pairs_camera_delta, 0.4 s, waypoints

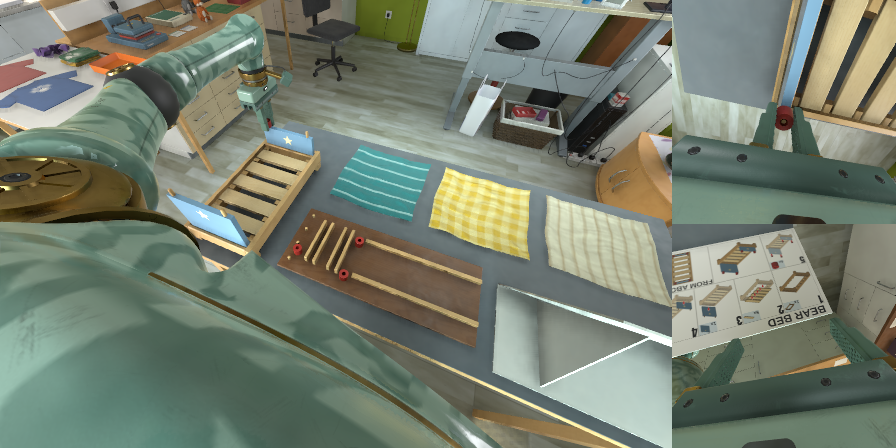R 605 72 143, 10 79 60, 93 14 -34, 110. L -203 -298 707, 1 55 83, -39 77 -51, 19. Base. Head 37 56. Camera 545, 0 -56 -83

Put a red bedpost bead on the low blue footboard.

R: position x=-1 y=-3 z=+2 rotation rx=-0.2 ry=+0.0 rz=+0.0 | L: position x=+0 y=+4 z=+6 rotation rx=-0.4 ry=+0.0 rz=+0.3 grip=-19 | base forward=+0 left=+0 turn_left=+0.0
